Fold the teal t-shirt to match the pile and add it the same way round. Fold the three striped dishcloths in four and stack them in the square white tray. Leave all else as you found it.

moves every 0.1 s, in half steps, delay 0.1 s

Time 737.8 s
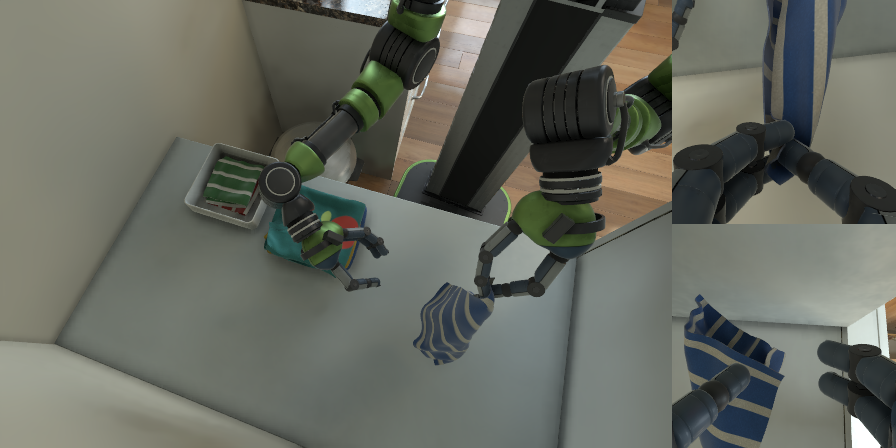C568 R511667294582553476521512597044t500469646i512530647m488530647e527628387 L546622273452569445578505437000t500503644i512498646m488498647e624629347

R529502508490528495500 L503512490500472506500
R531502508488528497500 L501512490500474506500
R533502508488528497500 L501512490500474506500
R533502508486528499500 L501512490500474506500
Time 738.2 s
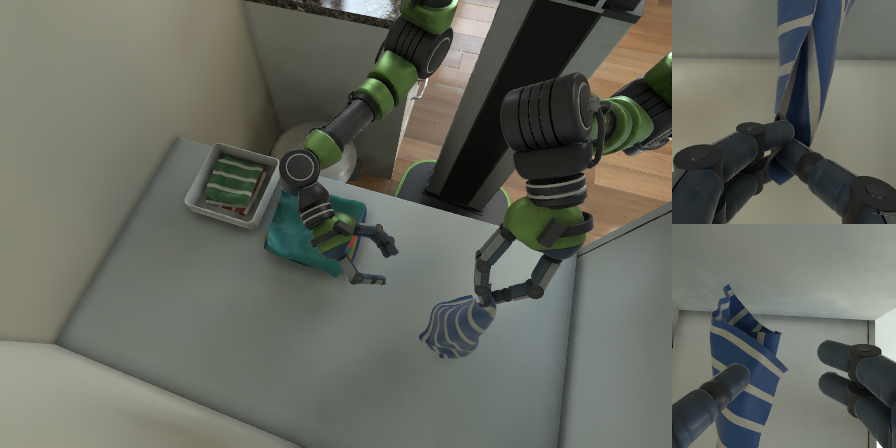C568 R515668295579549462535516592044t500469646i512530647m488530647e535630396 L546624271459567439586507450000t500502644i512497646m488498647e622628347

R533502508486528499500 L501512488500474506500
R532502506486528499500 L503512488500474506500
R532502504486528497500 L503512490500474506500
R530502504486528497500 L504512492500474506500
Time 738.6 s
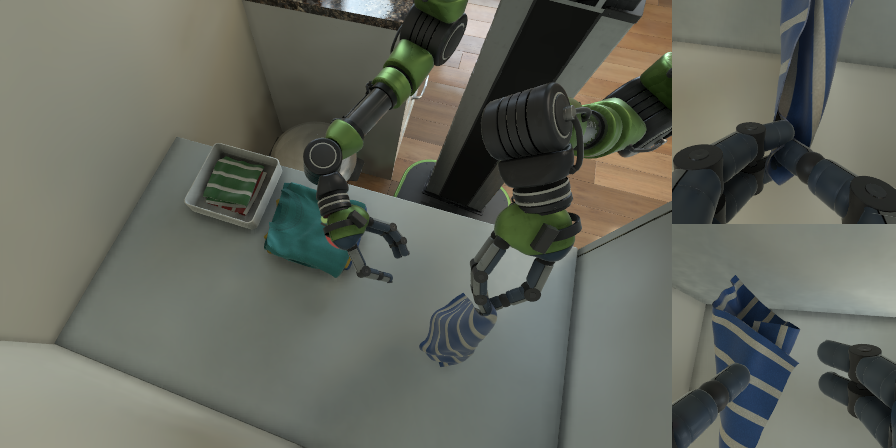C568 R520668295572545447548522585044t500469646i512530647m488530647e543631405 L546626269465566434592510462000t500502644i512497646m488498647e619627345

R528504502486528497500 L502512496500476506500
R524504501488526499500 L502514498498480504500
R524504499490522499500 L502514500500486504500
R522504497490518501500 L502514500500492502500
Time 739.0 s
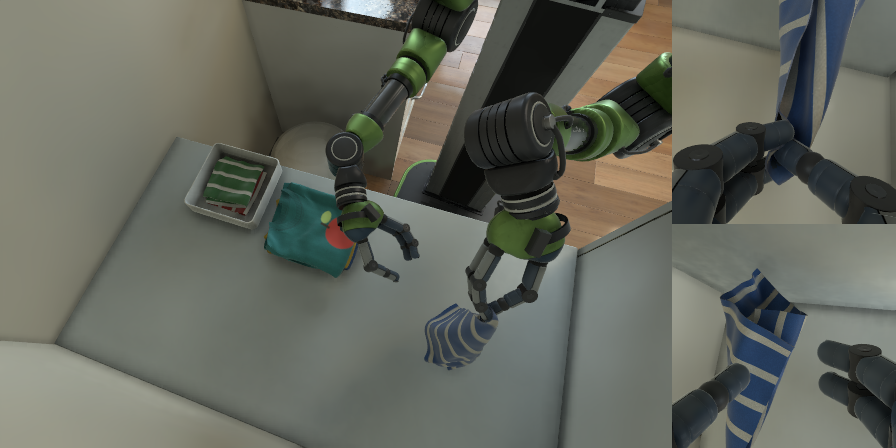C568 R524669295564540434560527575044t500469646i512530647m488530647e549630412 L547628268472565430596513474000t500502644i512497646m488498647e616627344

R518502497492514500500 L502512502500494502500
R516502497494512500500 L502512502
R512502497496510500500 L502510502
hold
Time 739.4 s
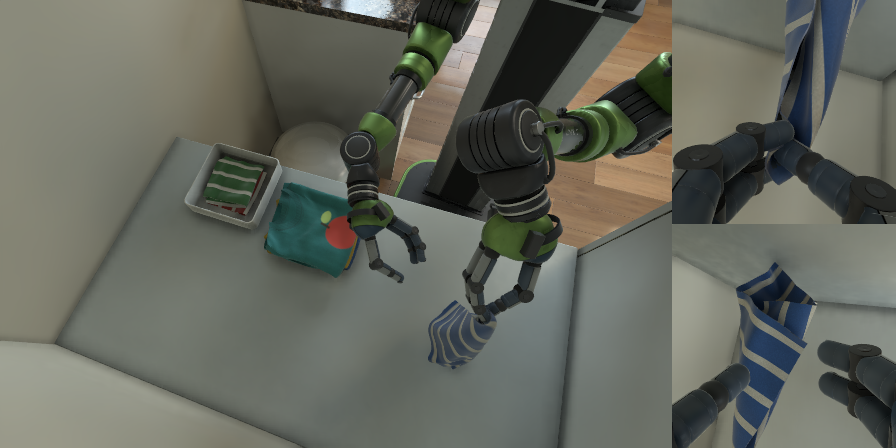C568 R526669294558537427566530568044t500469646i512530647m488530647e551629417 L547630268475565428597514478000t500502644i512497646m488498647e616626344

R506500500498504500500
hold
hold
hold
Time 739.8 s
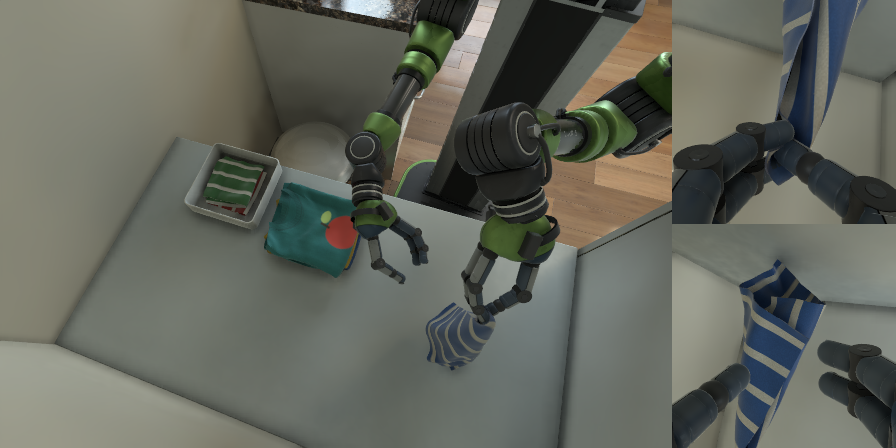C568 R527669294556536425568531566044t500469646i512530647m488530647e551629418 L547631268475565428597514479000t500502644i512497646m488498647e616626344

hold
hold
hold
hold
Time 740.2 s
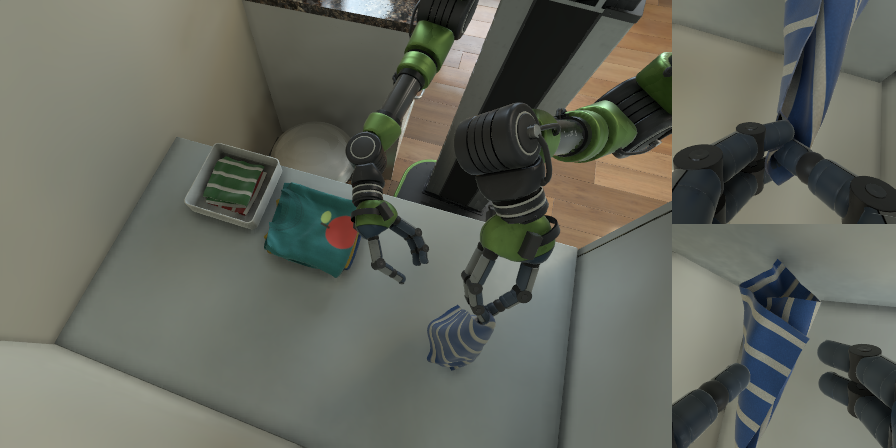C568 R527669294556536425569531566044t500469646i512530647m488530647e551629418 L547631268475565428597514479000t500502644i512497646m488498647e616627344

hold
hold
hold
hold
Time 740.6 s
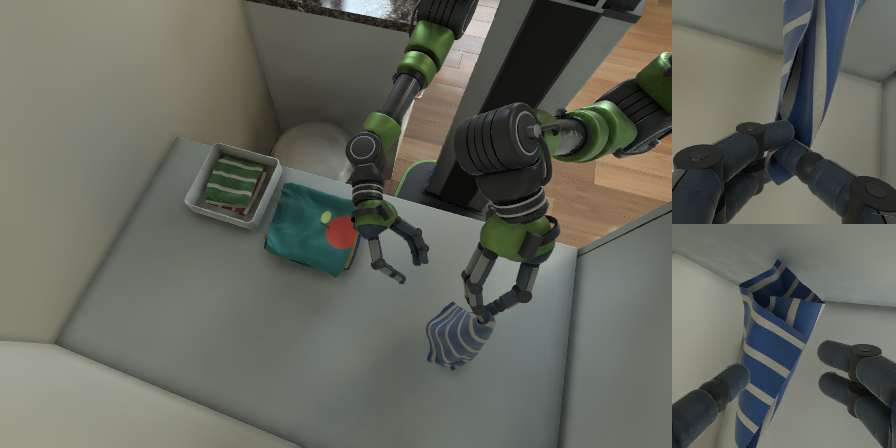C568 R527669294556536425569531566044t500469646i512530647m488530647e551629418 L547631268475565428597514479000t500502644i512497646m488498647e616627344

hold
hold
hold
hold
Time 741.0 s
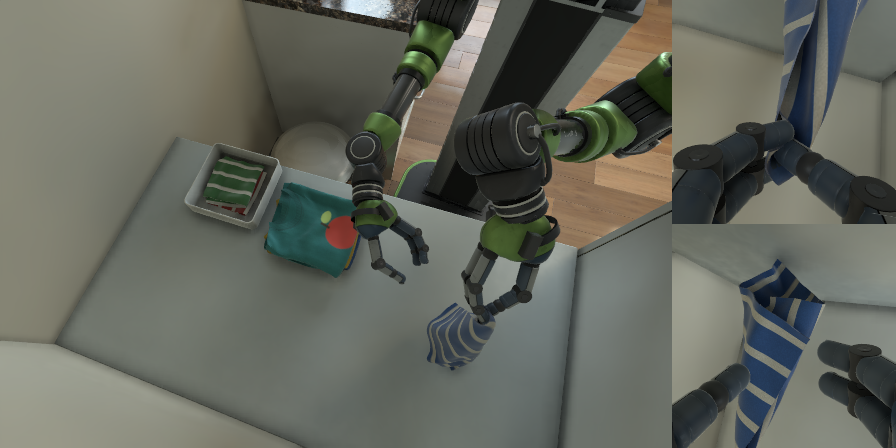C568 R527669294556536425569531566044t500469646i512530647m488530647e551629418 L547631268475565428597514479000t500502644i512497646m488498647e616627344

hold
hold
hold
hold
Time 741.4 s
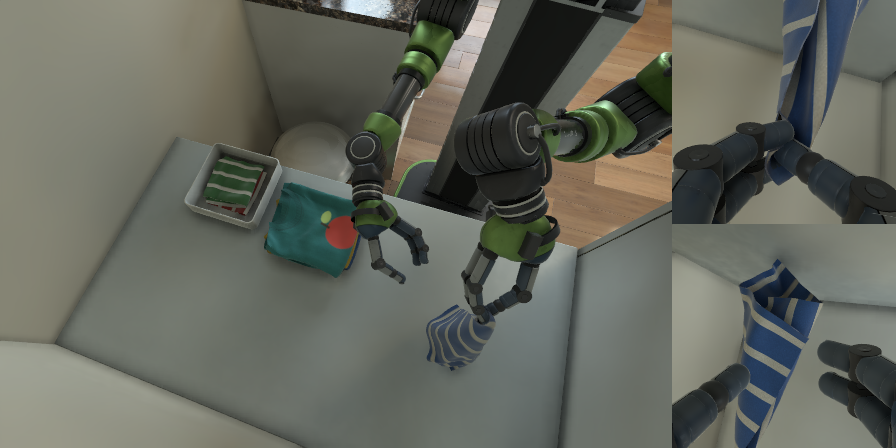C568 R527669294556536425569531566044t500469646i512530647m488530647e551629418 L547631268475565428597514479000t500502644i512497646m488498647e616626344

hold
hold
hold
hold
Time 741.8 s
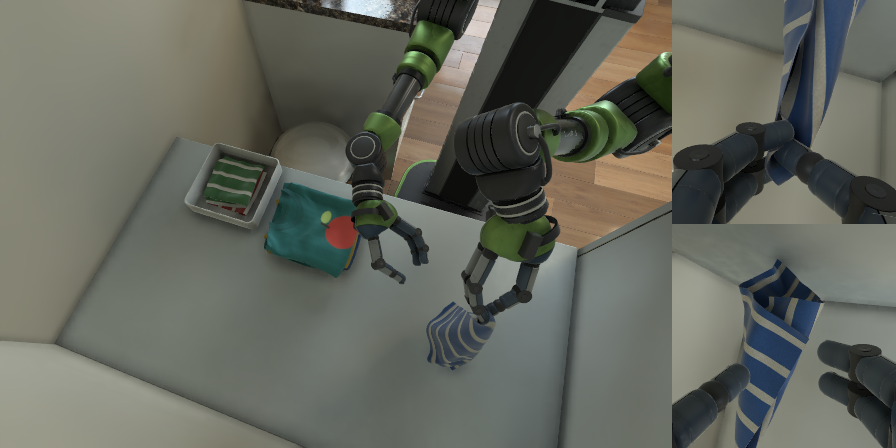C568 R527669294556536425569531566044t500469646i512530647m488530647e551629418 L547631268475565428597514479000t500502644i512497646m488498647e616626344

L502498500502502498500
L502496498504504498500
L504492496508506494500
L504488494511510489500
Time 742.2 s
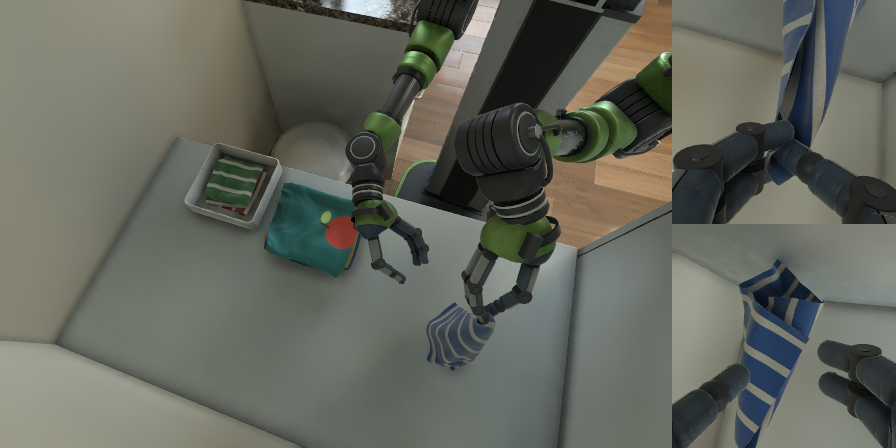C568 R527669294556536425569531566044t500469646i512530647m488530647e551629418 L546631268475566429597513478000t500502644i512497646m488498647e616626344

L505484490517516485500
L505482488521520483500
L505482486523522481500
L505482484523522481500
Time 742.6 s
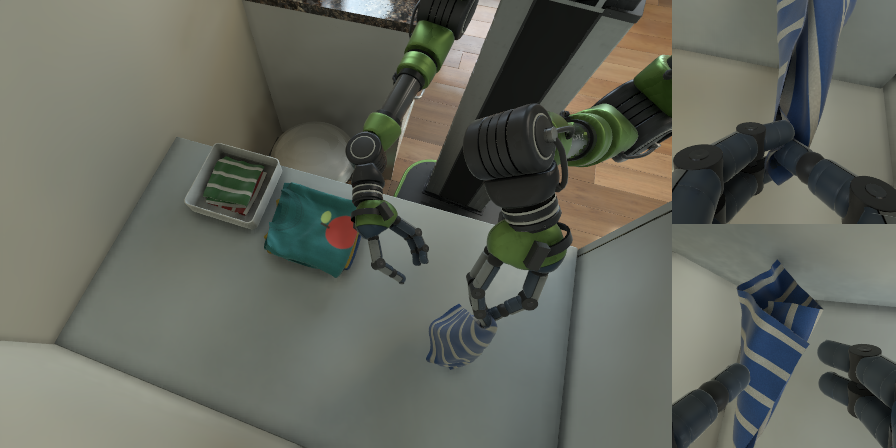C568 R527669294556536425569531566044t500469646i512530647m488530647e551629418 L547629266475574438595508471000t500502644i512498646m488498647e614625342

L505482484523522479500
L505484484525524479500
L505486484525524479500
L505488484525524479500
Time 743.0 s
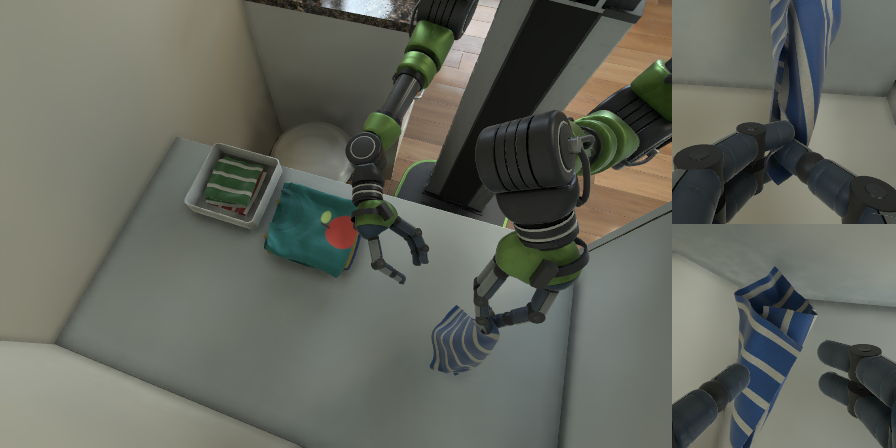C568 R527669294556536425569531566044t500469646i512530647m488530647e551629418 L547627264477584451592502460000t500502644i512498646m488498647e609623337

L505490484525524479500
L505492484525524479500
L505494482523524479500
L505496482523524479500
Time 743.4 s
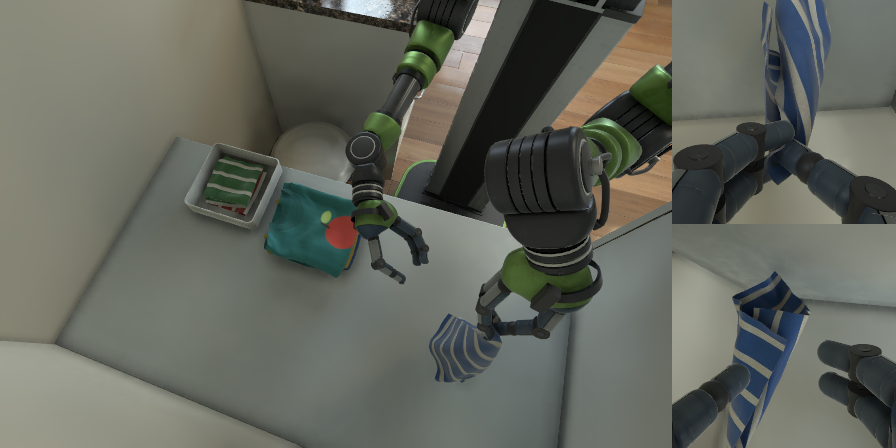C568 R527669294556536425569531566044t500469646i512530647m488530647e551629418 L548626261481592465586498448000t500502644i512498646m488497647e605620332

L503498482521522479500
L503498488515516483500
hold
hold
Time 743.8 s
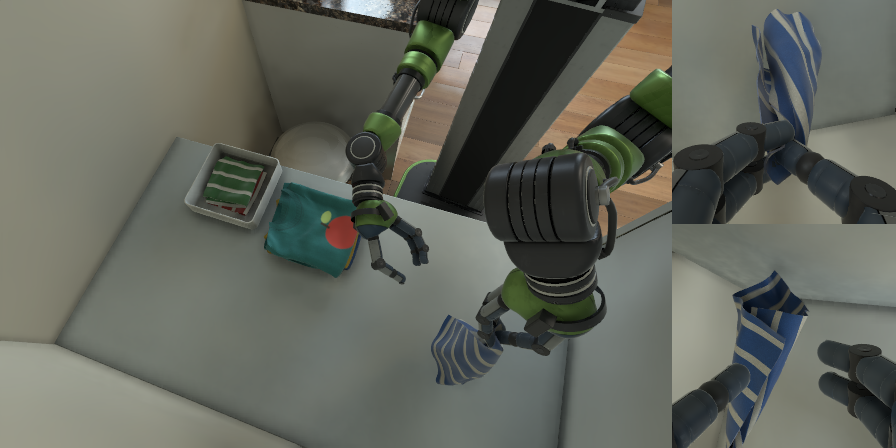C568 R527669294556536425569531566044t500469646i512530647m488530647e551629418 L548626259488597477579495439000t500502644i512498646m488497647e602617327

L502498502
hold
hold
hold
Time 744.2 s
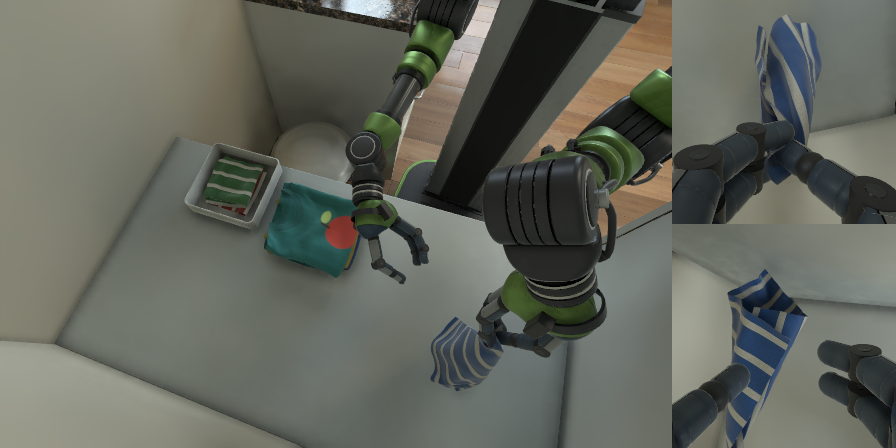C568 R527669294556536425569531566044t500469646i512530647m488530647e551629418 L548626259489597478579495438000t500502644i512498646m488497647e601616326

hold
hold
hold
hold
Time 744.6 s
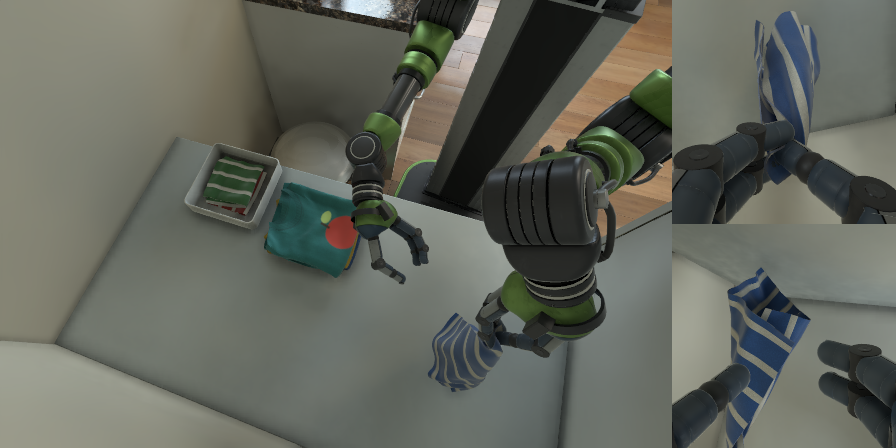C568 R527669294556536425569531566044t500469646i512530647m488530647e551629418 L548626259489597478579495438000t500502644i512498646m488497647e601616326

hold
hold
hold
hold
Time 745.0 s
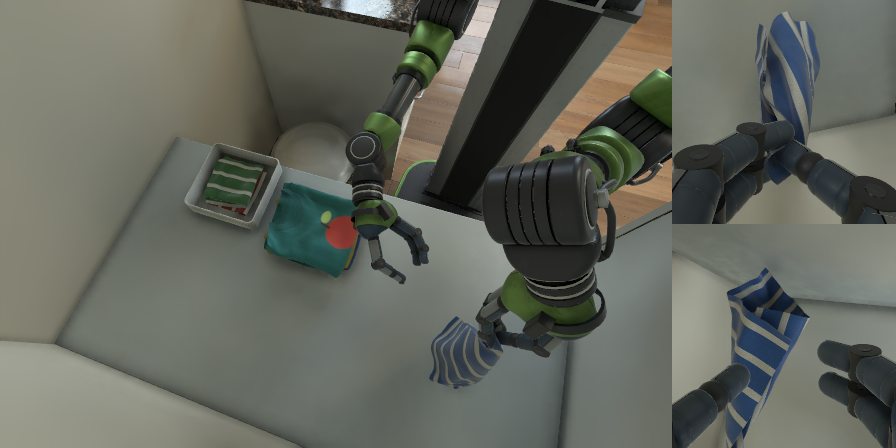C568 R527669294556536425569531566044t500469646i512530647m488530647e551629418 L548626259489597478579495438000t500502644i512498646m488497647e601616326

hold
hold
hold
hold
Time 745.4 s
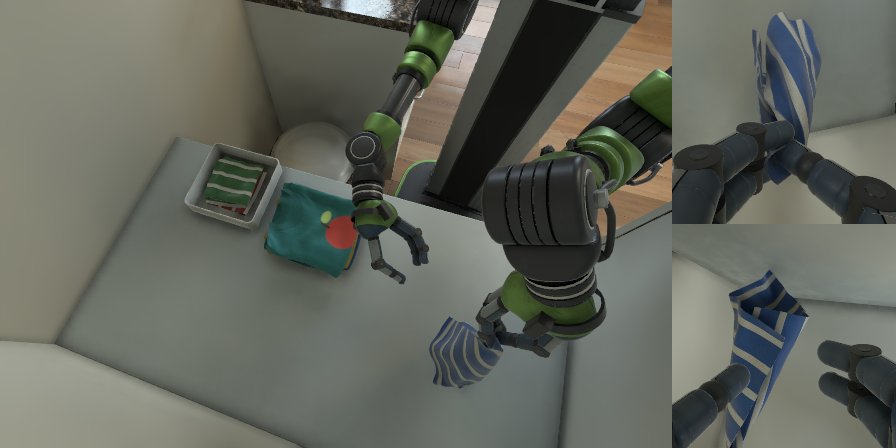C568 R527669294556536425569531566044t500469646i512530647m488530647e551629418 L548626259489597478579495438000t500502644i512498646m488497647e601616326

hold
hold
hold
hold
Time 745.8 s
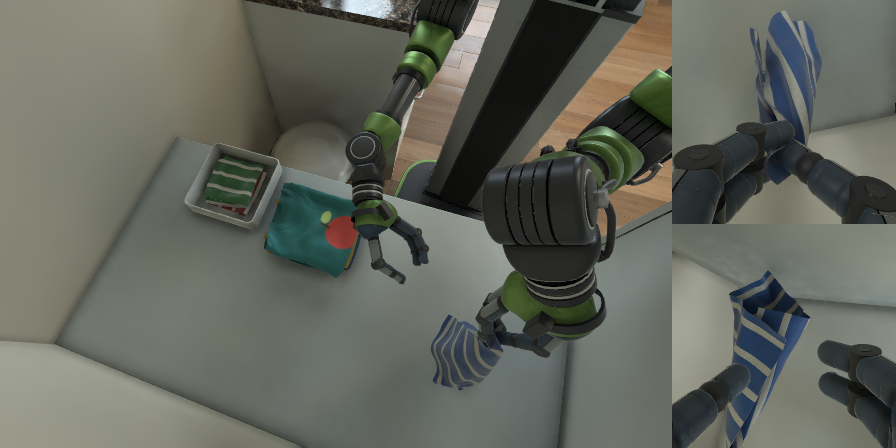C568 R527669294556536425569531566044t500469646i512530647m488530647e551629418 L548626259489597478579495438000t500502644i512498646m488497647e601616326

hold
hold
hold
hold
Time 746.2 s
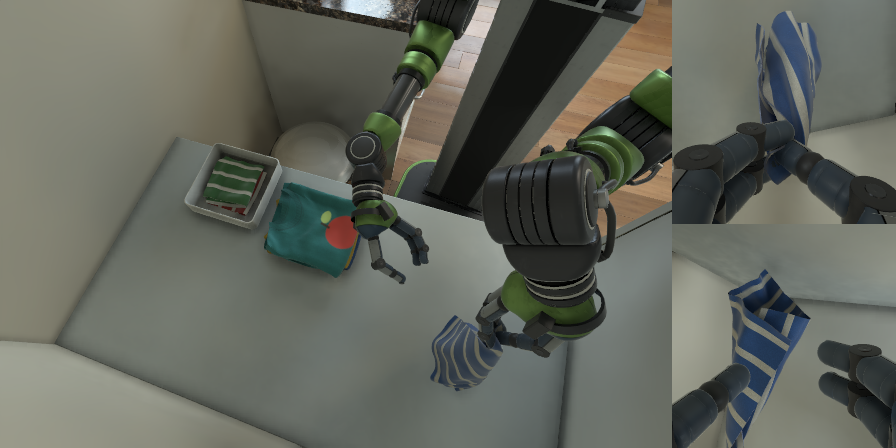C568 R527669294556536425569531566044t500469646i512530647m488530647e551629418 L548626259489597478579495438000t500502644i512498646m488497647e601616326

hold
hold
hold
hold
